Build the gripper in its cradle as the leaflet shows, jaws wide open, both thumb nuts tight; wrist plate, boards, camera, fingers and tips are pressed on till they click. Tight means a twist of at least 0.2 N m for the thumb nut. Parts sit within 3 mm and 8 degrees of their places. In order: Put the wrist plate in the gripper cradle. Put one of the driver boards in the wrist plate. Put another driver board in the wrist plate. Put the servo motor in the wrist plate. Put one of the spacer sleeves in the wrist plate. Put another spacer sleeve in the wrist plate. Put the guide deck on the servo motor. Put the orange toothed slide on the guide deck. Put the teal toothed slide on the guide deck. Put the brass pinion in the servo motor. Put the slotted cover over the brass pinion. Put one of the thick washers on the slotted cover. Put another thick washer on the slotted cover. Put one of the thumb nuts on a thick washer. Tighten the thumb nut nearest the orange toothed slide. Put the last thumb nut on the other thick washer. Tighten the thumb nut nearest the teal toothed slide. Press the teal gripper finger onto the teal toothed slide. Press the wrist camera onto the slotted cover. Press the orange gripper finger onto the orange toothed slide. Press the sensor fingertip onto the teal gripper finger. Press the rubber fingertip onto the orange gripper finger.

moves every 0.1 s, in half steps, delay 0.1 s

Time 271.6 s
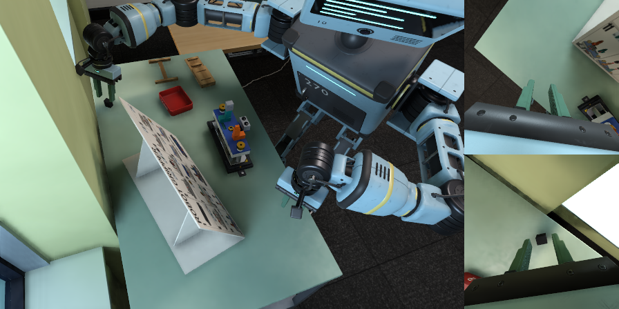C554 R414711453493598483407499536040e480651507 L561688342500600500418499557029e636644324

R502530500
R500520500
R500510500
hold
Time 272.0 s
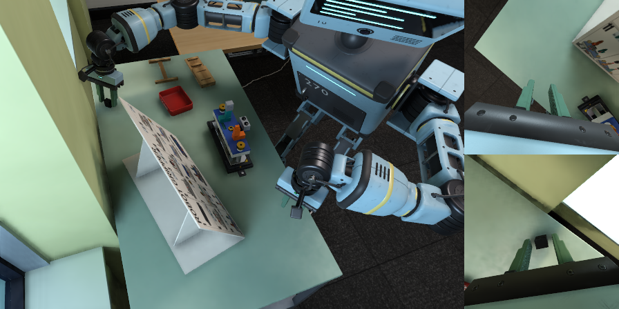C554 R414716453493598483407499536040e480653507 L561688342500600500418499557029e636644324

hold
R500500500500500500471
hold
hold
hold
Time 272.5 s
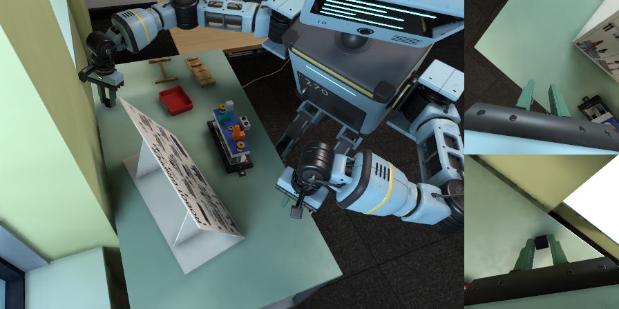C554 R414716453493598483407499536022e480653507 L561688342500600500418499557029e636644324

hold
hold
R500492500
R500478500
R500462500
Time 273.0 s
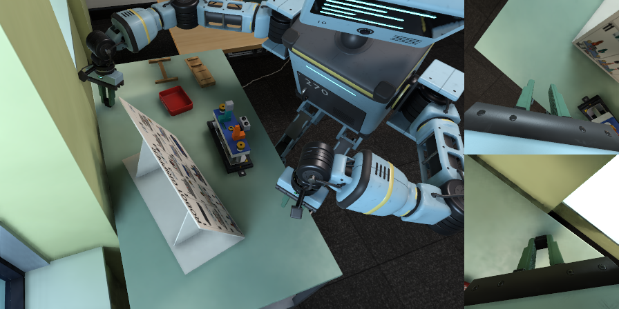C554 R414714453493598483407499536021e480652507 L561688342500600500418500557029e636644324

R502446500
R502442500
R500450502
R500468500
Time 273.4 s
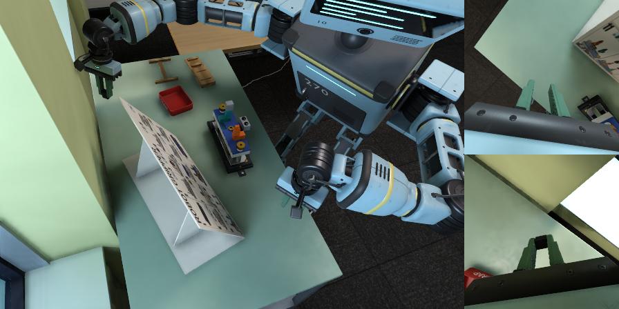C554 R414703453492598483407499536021e480649508 L561688342500600500418499557029e636644324

R500486500
R500498500
hold
hold
R520494496502488502500
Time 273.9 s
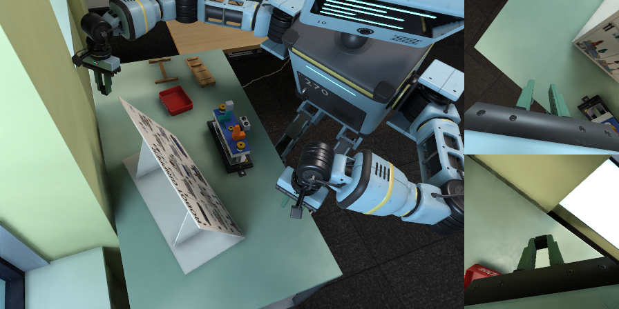C554 R414701453493598483407499536021e480648508 L561688342500600500418499557029e636644324

R544486494506472504500
R570480488508454506500
R586480484510438508500
R592480480512430510500e510486534
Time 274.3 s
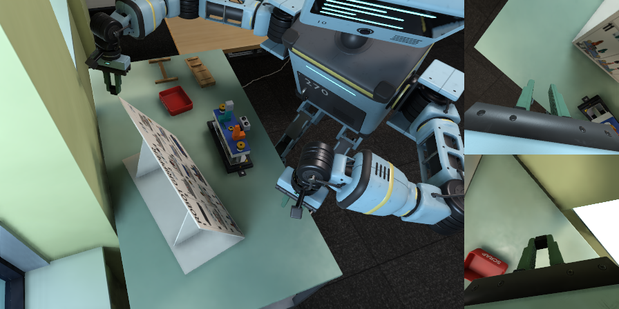C554 R428698450493599486400493504021e482648515 L561688342500600500418499557029e636644324

R588478478512426510500
R584478476514426508500
R578480474514426506500
R574480472512424504500
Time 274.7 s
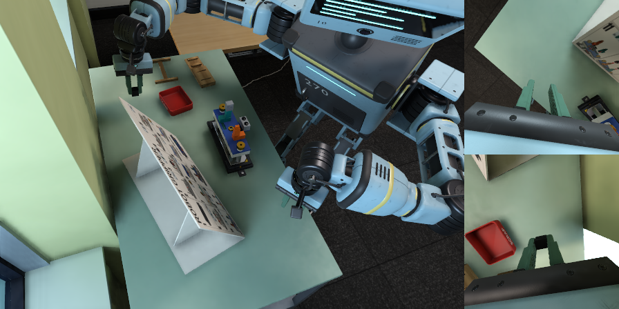C554 R446693445492599492414489451021e483645518 L561688342500600500418500557029e636644324

R572480472512424504500
R568478472512426504500
R566478472514426504500
R564480472514426502500e492484470 Le500500500
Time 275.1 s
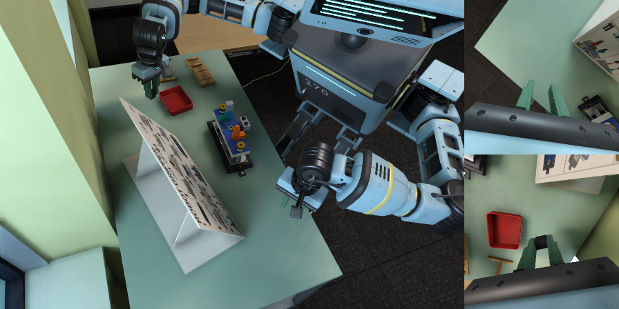C554 R461688439493600497454494411021e482644514 L561688342500600500418500557029e636644324

R562480470512426500500
R560478470512426500500
R562480470512426500500
R562480468512426498500
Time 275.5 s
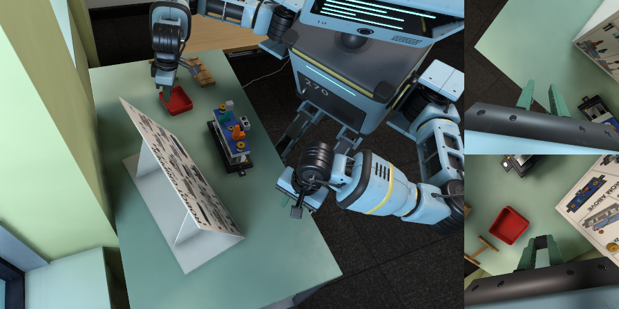C554 R472684433493600502502502400021e480642509 L561688342500600500418500557029e636644324

R560480468512426496500e494482450 Le500498500
R560480466512426496500
R562482466512426496500
R564484466512426494500
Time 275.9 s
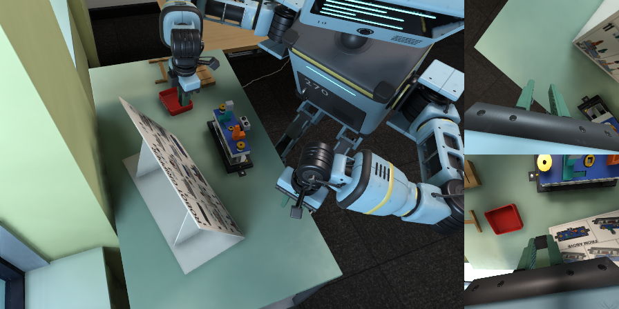C554 R487680424493599508561510421021e479638495 L561688342500600500418500557029e636644324

R566484466512426494500e504470442
R570484466512426492500e510452440
R572484466512428492500e514454436
R576488464512428490500e516466430
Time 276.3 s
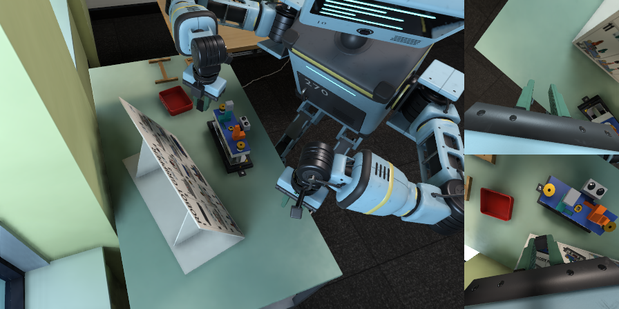C554 R502676417493599513594511467021e480630481 L561688342499600500418499557029e636643324

R578492464512428488500e522464428
R582496464512428488500e524472426
R584500466512434488500e526484424
R570508474508450490500e522498436
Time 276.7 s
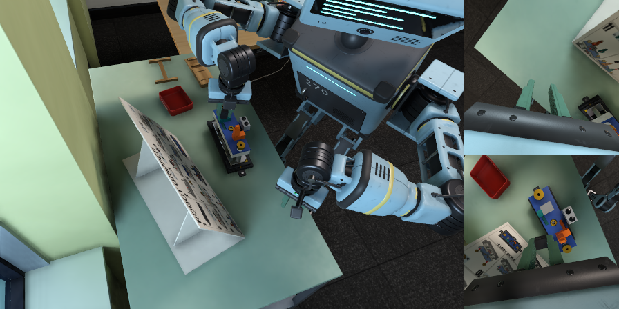C554 R517675410493598518599504514021e484625469 L561688342500600500418500557029e636643324

R548512484504468494500
R524510492502484496500
hold
hold
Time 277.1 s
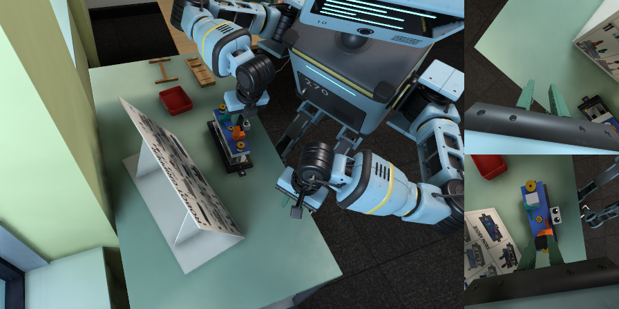C554 R526677406493598520594499535021e487625459 L561688342500600500418500557029e636643324

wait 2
R498506500
R498512498502500502500
R498514498
R498512498
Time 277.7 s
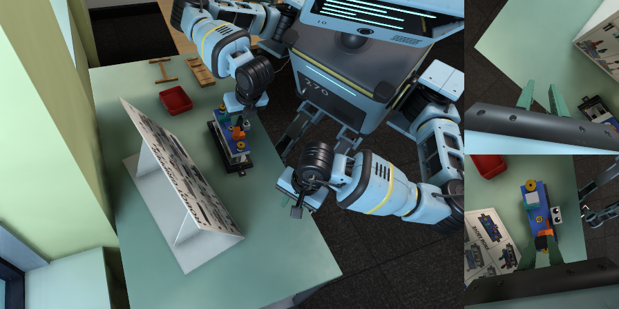C554 R526679406493598521594500534021e487626458 L561688342500600500418500557029e636643324

R500514500
R500516500
R500518500
R500518500
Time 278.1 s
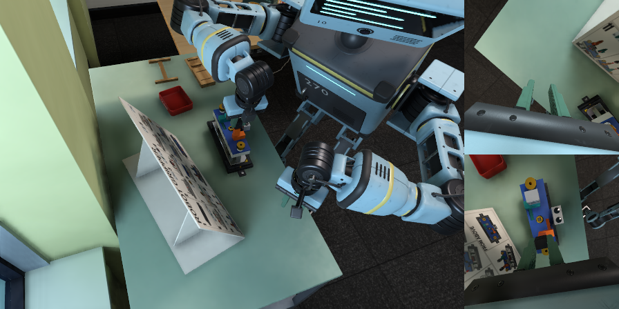C554 R526681406493597521594500534021e487627458 L561688342500600500418499557029e636643324

R502516500
hold
hold
hold
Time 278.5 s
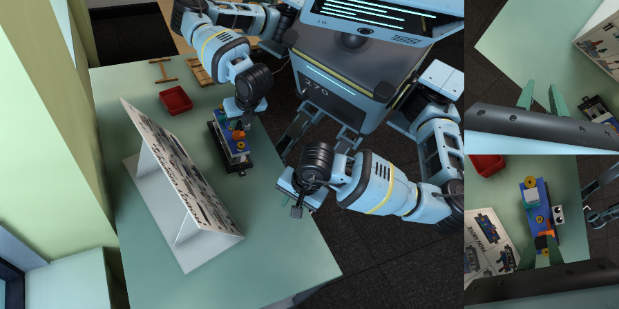C554 R526682406493598521594500534021e487628458 L561688342500600500418500557029e636643324

R500504500
R500498500
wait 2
R500498500500498500515
R500498500500498500512
hold
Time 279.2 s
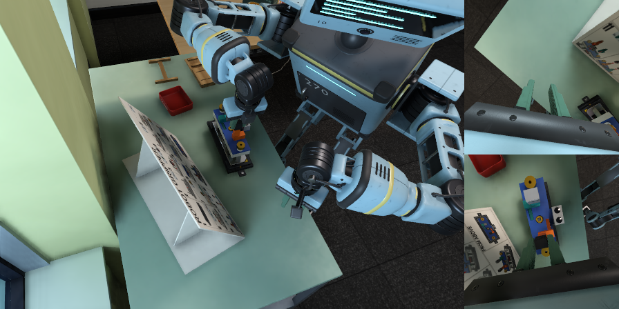C554 R526682406493598521594499535033e487628458 L561688342500600500418499557029e636643324

hold
R500488500
R500466500e506474504
R492454502498504500500e506456518
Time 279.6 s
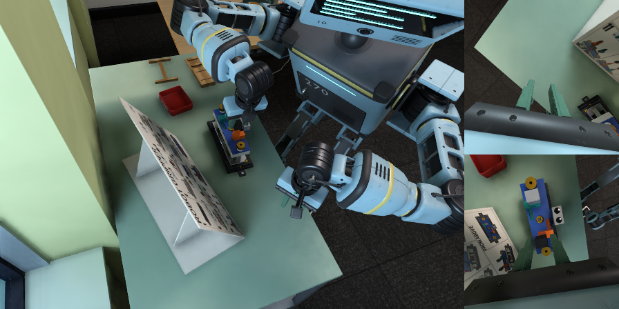C554 R526680406493598521594499535033e487628458 L561688342500600500418500557029e636643324

R476458508496510500500e500462532
R450468518494520502500e488480552
R422480528492528502500e478498572
R406488532490534502500e474510584
